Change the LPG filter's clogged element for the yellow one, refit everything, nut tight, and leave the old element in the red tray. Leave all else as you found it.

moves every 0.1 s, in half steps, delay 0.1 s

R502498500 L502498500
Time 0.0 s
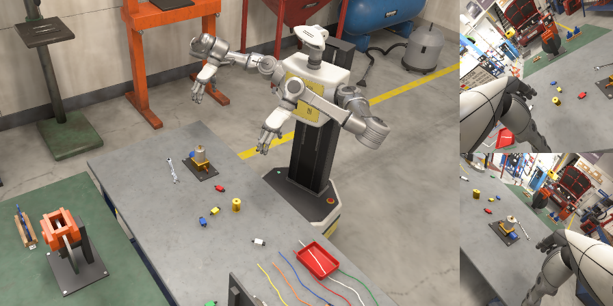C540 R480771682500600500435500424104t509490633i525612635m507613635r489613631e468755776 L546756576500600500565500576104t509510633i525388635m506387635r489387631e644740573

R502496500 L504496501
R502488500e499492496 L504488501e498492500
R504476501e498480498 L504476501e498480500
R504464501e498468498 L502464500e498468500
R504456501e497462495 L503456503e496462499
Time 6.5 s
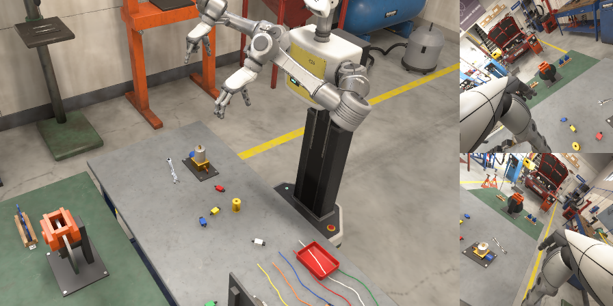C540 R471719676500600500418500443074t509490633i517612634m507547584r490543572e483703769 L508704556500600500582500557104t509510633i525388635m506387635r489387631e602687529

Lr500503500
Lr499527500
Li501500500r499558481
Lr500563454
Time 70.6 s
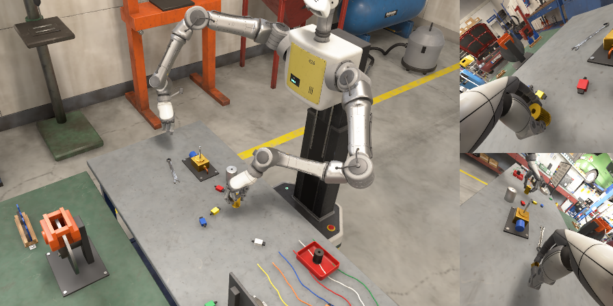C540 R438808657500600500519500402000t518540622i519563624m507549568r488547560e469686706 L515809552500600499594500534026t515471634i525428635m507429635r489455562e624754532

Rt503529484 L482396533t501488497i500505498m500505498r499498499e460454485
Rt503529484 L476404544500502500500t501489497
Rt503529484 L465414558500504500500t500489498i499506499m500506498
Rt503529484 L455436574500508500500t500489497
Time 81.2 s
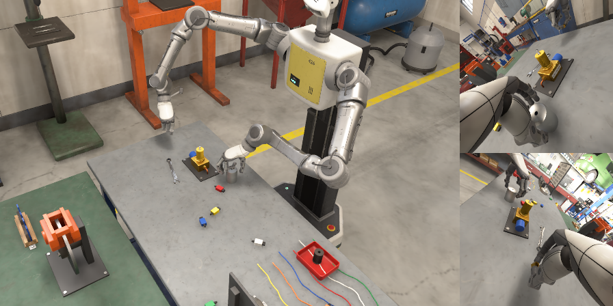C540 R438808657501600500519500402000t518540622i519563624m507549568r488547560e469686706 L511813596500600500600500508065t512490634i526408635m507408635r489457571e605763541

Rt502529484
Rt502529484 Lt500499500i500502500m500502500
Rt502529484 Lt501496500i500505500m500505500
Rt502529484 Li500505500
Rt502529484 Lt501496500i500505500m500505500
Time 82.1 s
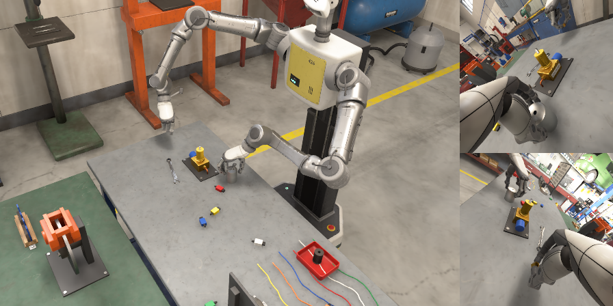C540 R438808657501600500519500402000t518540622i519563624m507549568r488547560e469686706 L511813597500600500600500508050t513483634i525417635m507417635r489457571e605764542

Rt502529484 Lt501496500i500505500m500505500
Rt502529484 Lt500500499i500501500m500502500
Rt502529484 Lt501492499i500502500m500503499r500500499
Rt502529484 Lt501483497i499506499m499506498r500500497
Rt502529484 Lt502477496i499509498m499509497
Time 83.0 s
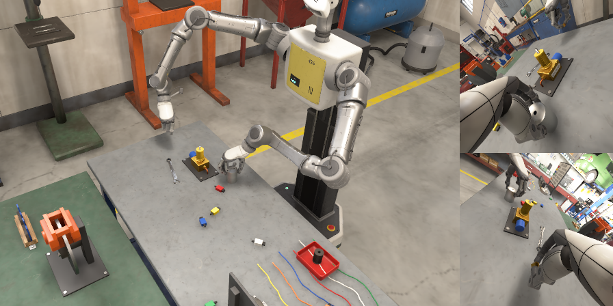C540 R438808657501600500519500402000t518540622i519563624m507549568r488547560e469686706 L511813596500600500600500508042t514479634i526421635m507421635r489457567e605764541

Rt502529484 L502494500t501478495r500499497
Rt502529484 L502476500t501477495r500499497
Rt502529484 L502450502t501478495r500499497e485470486
Rt502529484 L495424505t501478495e471454483
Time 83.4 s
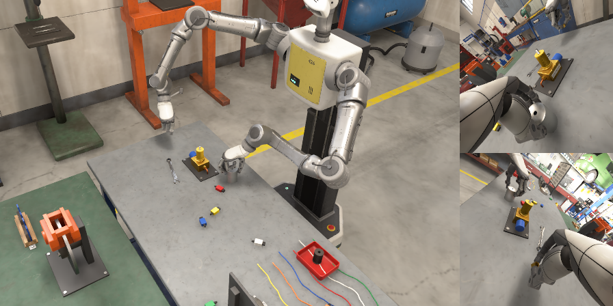C540 R438808657501600500519500402000t518540622i519563624m507549568r488547560e469686706 L511811596500600500600500508042t514480634i526421635m507421635r489456563e605763541

Rt502529484 L488404508t501478495r500499498e461446483
Rt502529484 L481394510t501478495e452442487
Rt502529484 L474394517t501478495r500498499e442440495
Rt502529484 L455406527t501478495e426446510
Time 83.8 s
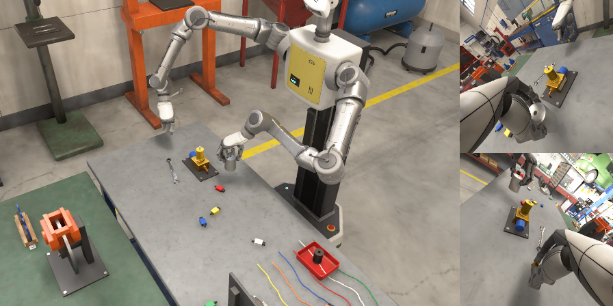C540 R438808657501600500519500402000t518540622i519563624m507549568r488547560e469686706 L508793598500600500600500508042t514480634i526421635m507421635r489455561e598753538

Rt502529484 L436426537t501478495e415456524
Rt502529484 L418454547t501478495e407472541
Rt502529484 L409478551t501478495e408484553
Rt502529484 L406492553t501478495
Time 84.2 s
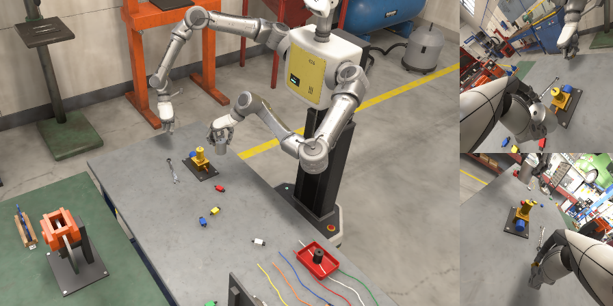C540 R438808657500600500519500402000t518540622i519563624m507549568r488547560e469686706 L496778605500600500600500508042t514480634i526421635m507421635r489453560e581743542

Rt502529484 L413498550t501478495
Rt502529484 L436510539t501478495
Rt502529484 L460518524t501478495
Rt502529484 L484516509t501478495
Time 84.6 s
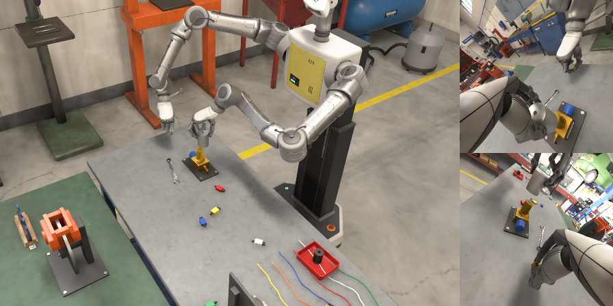C540 R438808657501600500519500402000t518540622i519563624m507549568r488547560e469685706 L477778615501600499600499508042t514480634i526421635m507421635r489453560e565742554

Rt502529484 Lt501478495
Rt502529484 Lt501478495
Rt502529484 Lt501478495
Rt502529484 L502500500t501478495
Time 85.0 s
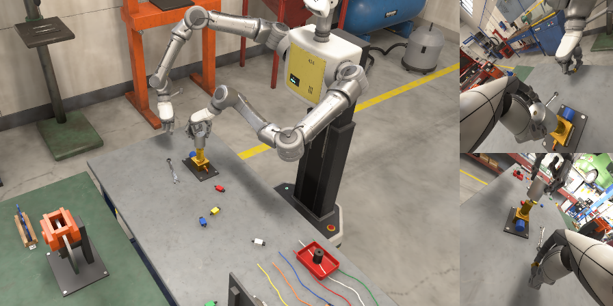C540 R438808657501600500519500402000t518540622i519563624m507549568r488547560e469685706 L475780616500600499600500508042t514480634i526421635m507421635r489453560e564743556

Rt502529484 L502512498t501478495
Rt502529484 L503528497t501478495
Rt502529484 L505544497t501478495
Rt502529484 L504552499t501478495
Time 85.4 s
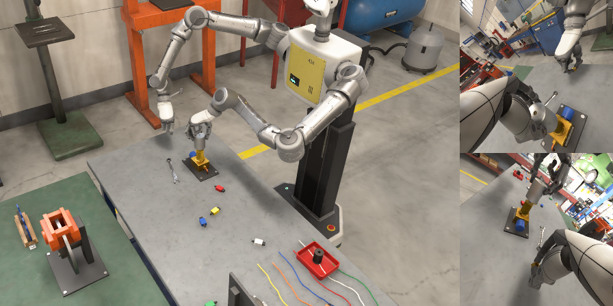C540 R438808657501600500519500402000t518540622i519563624m507549568r488547560e469685706 L475783616500600499600500508042t514480634i526421635m507421635r489453560e564745557

Rt502529484 L504554501t501478495e509526506
Rt502529484 L502550500t501478495
Rt502529484 L502538498t500478495
Rt502529484 L504522499t500478495
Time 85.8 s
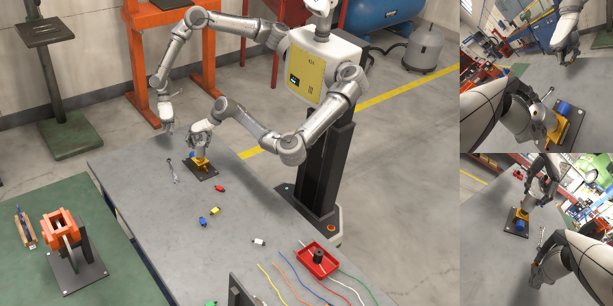C540 R438808657501600500519500402000t518540622i519563624m507549568r488547560e469685706 L475795616500600499600500508042t514480634i526421635m507421635r489453560e566751558

Rt502529484 L504514499t500478495
Rt502529484 L504512499t500478495
Rt502529484 L502512500t500478495
Rt502529484 L502512500t500478495
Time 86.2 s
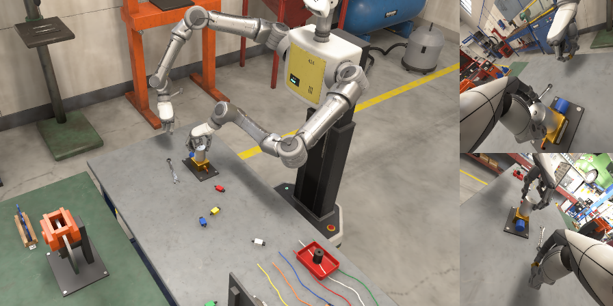C540 R438808657501600500519500402000t518540622i519563624m507549568r488547560e469685706 L475799616500600499600500508042t514480634i526421635m507421635r489453560e567753559

Rt502529484 Lt500478495
Rt502529484 Lt500478495
Rt502529484 Lt500478495
Rt502529484 Lt500478495
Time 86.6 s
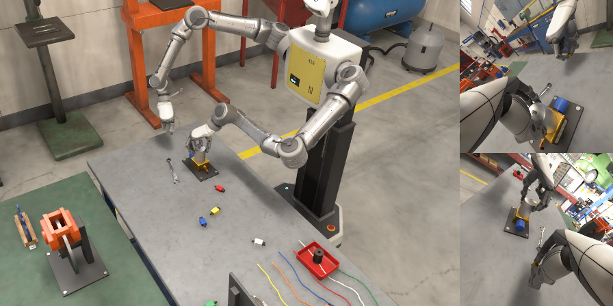C540 R438808657501600500519500402000t518540622i519563624m507549568r488547560e469685706 L475801616500600499600500508042t514480634i526422635m507422635r489453560e568754559

Rt502529484 Lt500483497i499508499m500508498
Rt502529484 Lt500494499i499503499m500503499
Rt502529484 Lt500501500i500499500m500499500
Rt502529484
Rt502529484 Li500499500m500499500
Rt502529484 Lt500501500i500499500m500499500
Rt502529484 Lt500502500i500497500m500497500
Rt502529484 Lt499506500i500493500m500492500r500501503
Rt502529484 Lt499507500i500491500m500491500r500501506
Rt502529484 Lt499504500
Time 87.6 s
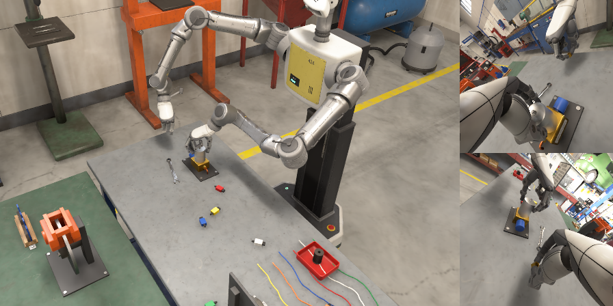C540 R438808657501600500519500402000t518540622i519563624m507549568r488547560e469685706 L475801616500600499600500508051t513484634i526417636m507417636r489453561e568755559

Rt502529484 Lr500501506
Rt502529484 Lr500502505
Rt502529484 L504496499r500502504
Rt502529484 L504478499
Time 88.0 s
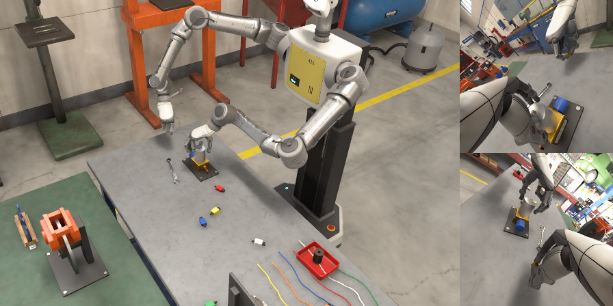C540 R438808657501600500519500402000t518540622i519563624m507549568r488547560e469685706 L475801616500600499600500508062t512488634i526410635m507410636r489455569e568755559

Rt502529484 L502454498r500500501
Rt502529484 L505428495r500500501
Rt502529484 L513414489e493450476
Rt502529484 L532422466e513452460
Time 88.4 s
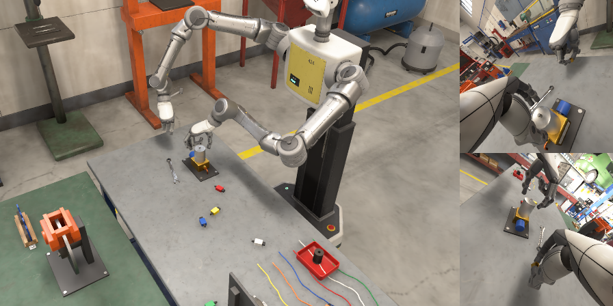C540 R438808657501600500519500402000t518540622i519563624m507549568r488547560e469685706 L475793616500600499600500508062t512488634i526410635m507410635r489456571e567751558

R505496497t502529484 L552444442e541466446
R516484485t502529484 L564466426e563480438
R529470470t502529484 L569478419e576486437
R545458455t502529484 L570484417e581486440
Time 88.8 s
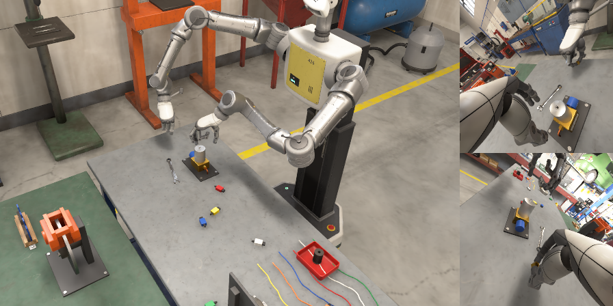C540 R439807656501600500519500402000t518540622i519563624m507549568r488547560e470684706 L484780606499600499600501508062t512488634i526410635m507410635r489456571e574743547

R553448444t502529484 L571486420e584484445
R559442437t502529484 L569484419e588478448
R562444434t502529484 L569486419
R565454431t502529484 L569484419
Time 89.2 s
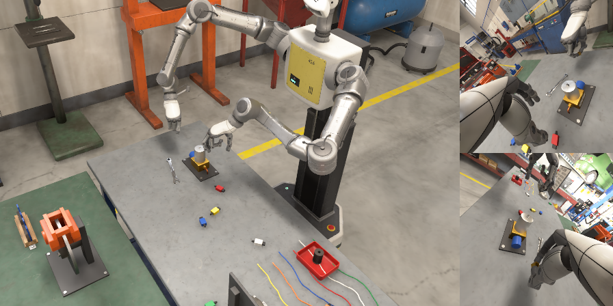C540 R448797645500600500519500402000t518540622i519563624m507549568r488547560e474674700 L498777589499600500600501508062t512488634i526410635m507410635r489456571e592740535

R568466427t502529484 L569484421
R568480425t502529484 L569484421
R569490423t502529484 L567484421
R568498427t502529484 L567484421
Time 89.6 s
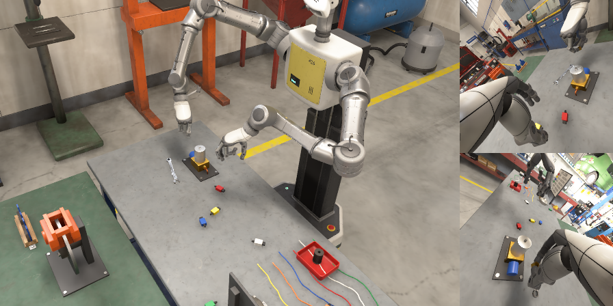C540 R462790630500600500519500402000t518540622i519563624m507549568r488547560e479666690 L512774572499600500600501508062t512488634i526410635m507410635r489456571e613734527

R562504434t502529484 L566484425e593452486
R542518458t502529484 L558486435e580450491
R520528482t502529484 L544488448e560464497
R505522497t501529484 L525492473e533480499
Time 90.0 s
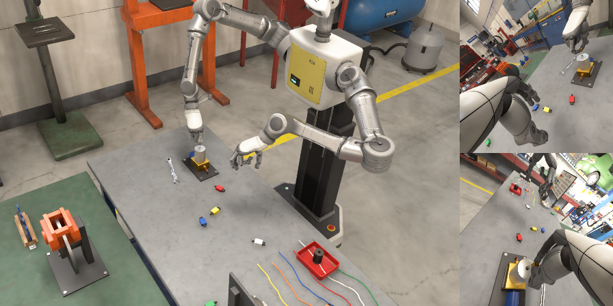C540 R474791616500600501519501402000t518540622i519563624m507549568r488547560e483667680 L525771556499600500600501508062t512488634i526410635m507410635r489456571e633724524

Rt501529484
Rt501529484
R501498504t501529484
Rt501529484
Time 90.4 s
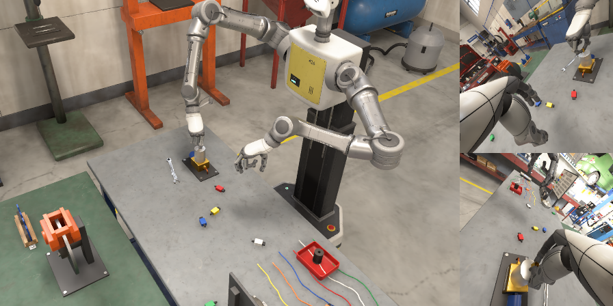C540 R475794615501600500519500402000t518540622i519563624m507549568r488547560e482669679 L528770552500600500600500508062t512488634i526410635m507410635r489456571e638721524

Rt501529484 L502498502
R501498504t501529484
R499500506t501529484 L499498506
Rt501529484
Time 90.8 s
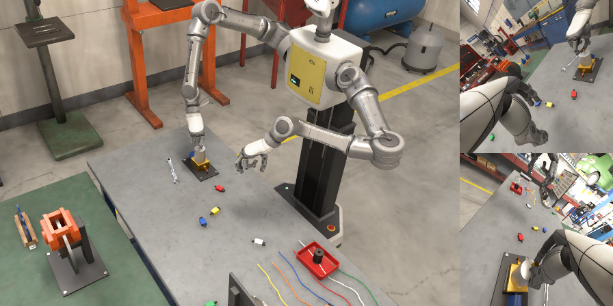C540 R475794616500600500519500402000t518540622i519563624m507549568r488547560e482669680 L529770552500600500600500508062t512488634i526410635m507410635r489456571e638721524

Rt501529484
Rt501529484
Rt501529484
Rt501529484 Li499499500m500501500
Rt501529484 Lt499505501i497493501m499513495
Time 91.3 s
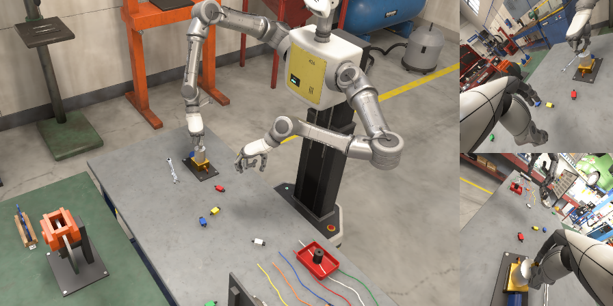C540 R475794616500600500519500402000t518540622i519563624m507549568r488547560e481669680 L528770552500600500600500508062t512488634i526410635m507410635r489456571e637721524

Rt501529484 Lt498513501i494485501m499532479
Rt501529484 Lt497518499i494484500m499538459
Rt501529484 Lt497516498i493486498m500528456
Rt501529484 Li498492498m501511471
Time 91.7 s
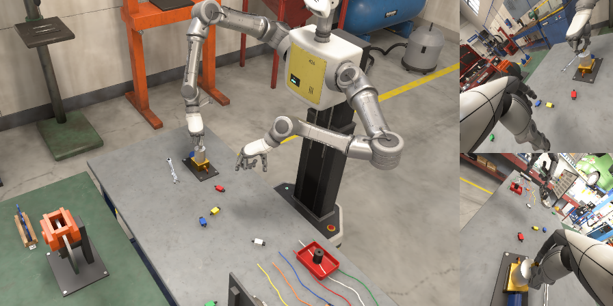C540 R475794616500600500519500402000t518540622i519563624m507549568r488547560e481669680 L528770552500600500600500508066t510503635i520394636m505447604r489456571e637721524

Rt501529484 Li497496499m501503488
Rt501529484 Lm501501493
Rt501529484 Lm500500495
Rt501529484
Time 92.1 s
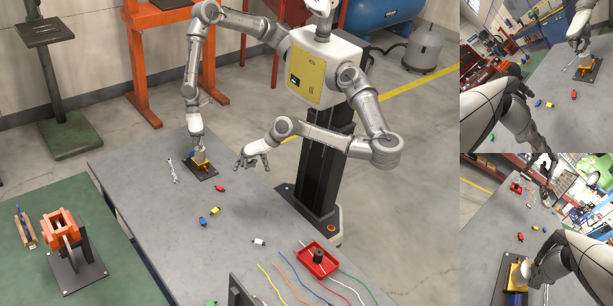C540 R475794616500600500519500402000t518540622i519563624m507549568r488547560e481669680 L528770552500600500600500508073t509510633i516388634m507453582r489456571e638721524

R501502504t501529484 Lm500500499
R501504504t501529484
R501508504t501529484
R502506502t501529484
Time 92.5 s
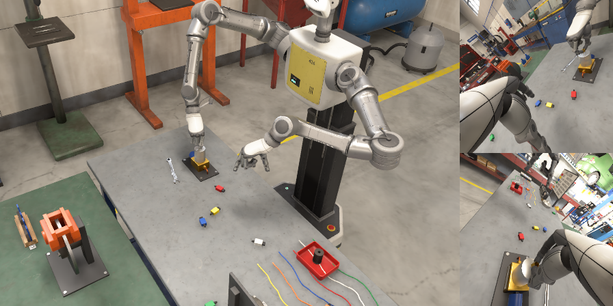C540 R475795616500600500519500402000t518540622i519563624m507549568r488547560e481670680 L528770552500600500600500508073t509510633i516388634m507453580r489456571e638721524

Rt501529484
Rt501529484
Rt501529484
Rt501529484
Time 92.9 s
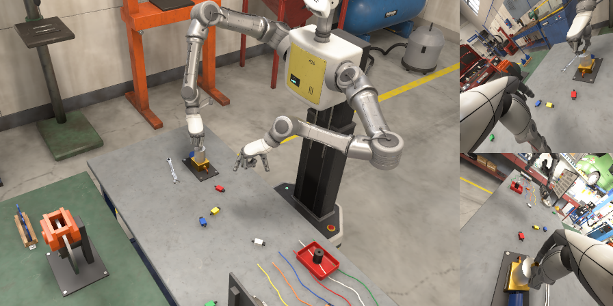C540 R474796616500600500519500402000t518540622i519563624m507549568r488547560e481671680 L528770552500600500600500508073t509510633i516388634m507453580r489456571e637721524

Rt501529484 L502498502
Rt501529484 Lt500497500i500506501
R502502502t501529484 Lt501493501i500509501
R502504502t501529484 Lt501491501i500511501
R502504502t501529484 Lt502490500i500510500
R502504502500504500500t501529484 Lt502490500i500510498
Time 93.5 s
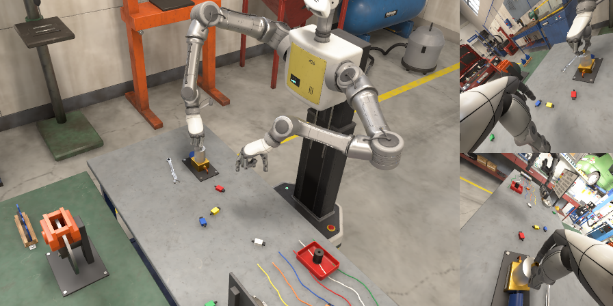C540 R474797616500600500519500402000t518540622i519563624m507549568r488547560e481671680 L528770552500600500600500508060t510502634i516399636m507453580r489456571e638721524

R501502504500524500500t501529484 Lt502490498i500511494
R502502502500546500500t501529484 Lt502491495i500510491
R502504502500574500500t501529484 Lt502490491i500510490
R501502504500596500500t501529484e462546559 Lt503490490i501510494
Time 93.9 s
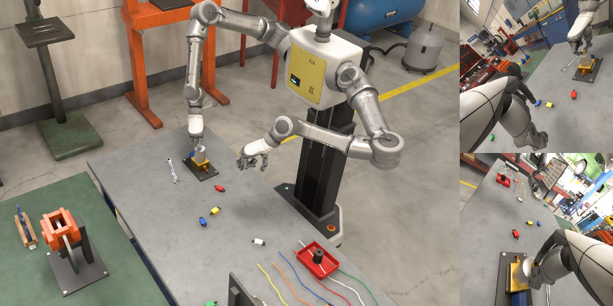C540 R475797616500600500496500400000t518539622i519562624m507549568r488547560e480672682 L528770552500600500600500508039t512489631i516414628m507453580r489456571e638721524

R501502506500608500500t501529483i505475484e465558545 Lt502490493i501510497
R501502504500610500500t501529483 Lt502491497i501510500
R501502504500612500500t501529483 Lt501493499i500505500
R502500502500610500500t501529484e507538440 Li501505500
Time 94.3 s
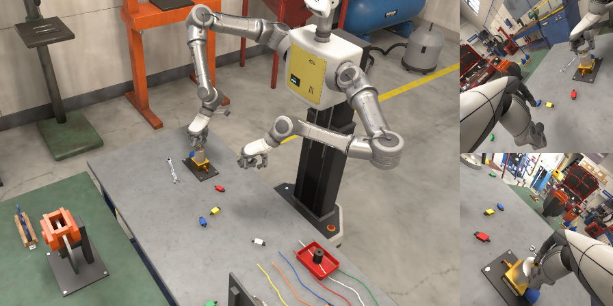C540 R475797616500600500428500431000t518539621i520562624m507549568r488547560e473681691 L528770553500600500600500508021t515477623i517426624m507453580r489456571e638722524

R502500502500610500500t501529484 Lt501496500
R502500502500610500500t501529484 Lt501495500
R502500502500610500500t501529484
R500500502500610500500t501529484 Lt500498499i500503499
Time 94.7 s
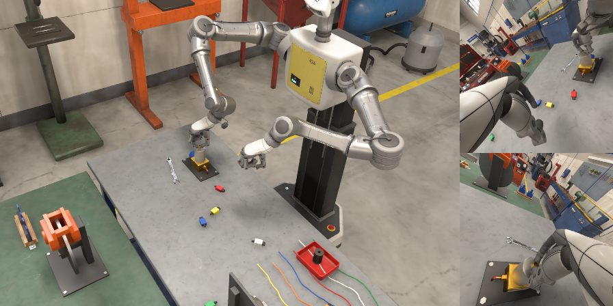C540 R475797617500600500400500502000t518539622i520562624m507549568r488547560e475689678 L528770552500600500600500508014t516471622i518429624m507453580r489456571e637721524

R499500504500610500500t501529483e518548449 Lt500499500i499500500
R499500504500612500500t502529483 Lt500499500
R500500502500612500500t502530483 Li500499500
R499500504500610500500t502529484
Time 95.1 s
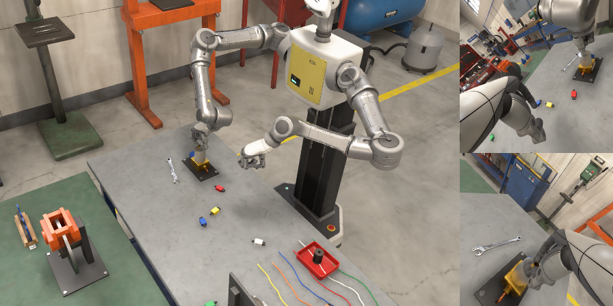C540 R476797616500600500431500572000t518539621i520562624m507549568r488547560e479698668 L528770552500600500600500508012t516470622i518430624m507453580r489456571e637722524

R499500504498610500500t502529484
R499500504498610500500t502529483
R499500504500610500500t502529483
R499500504500610500500t502529483
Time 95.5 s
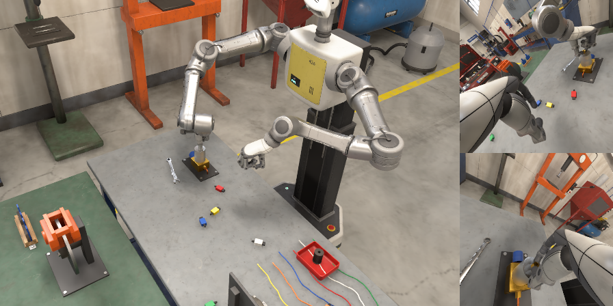C540 R476797616500600500503500600000t518539621i520562624m507549568r488547560e480709665 L528770552500600500600500508012t516469622i518430623m507453580r489456571e637721524

R499500504498612502500t502529483
R499500506498612502500t502529484
R499500506498610500500t502529484
R497500505500610500500t502530484
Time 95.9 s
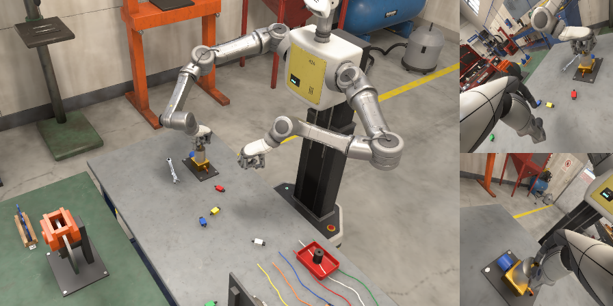C540 R476797615499600500573500568000t518539621i520562624m507549568r488547560e477719671 L528770552500600500600500508012t516469622i518430623m507453580r489456571e637721524

R499500506500610500500t502530484e471520582
R499500506498610500500t502529483
R498500508498610500500t502529483
R498500508498610500500t502529483
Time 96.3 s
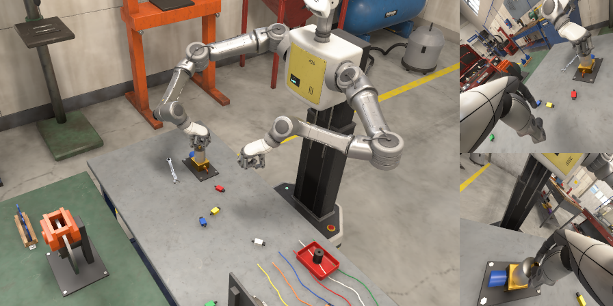C540 R475797615500600501600500497000t518539621i520562624m507549568r488547560e471723688 L528770552500600500600500508012t516469622i518430623m507453580r489456571e638721524

R498500508498612500500t502529484
R498500508498612500500t502529484
R501500506500610500500t502529484
R501500506500608500500t502529484e494436552
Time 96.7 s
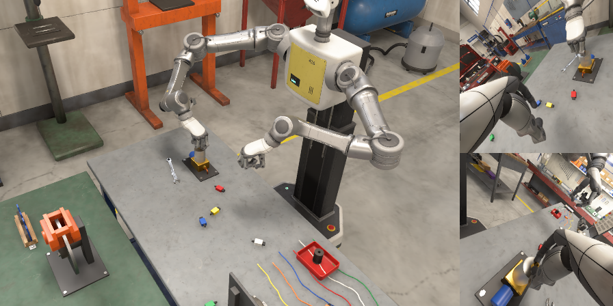C540 R475797616500600501568501426000t518540621i520562624m507549568r488547560e467721710 L528770552500600500600500508012t516469622i518430623m507453580r489456571e638721524

R501500506498594500500t502529484
R501500504498578500500t502529484
R505502503500570500500t502529484
R510500502500558498500t502529484
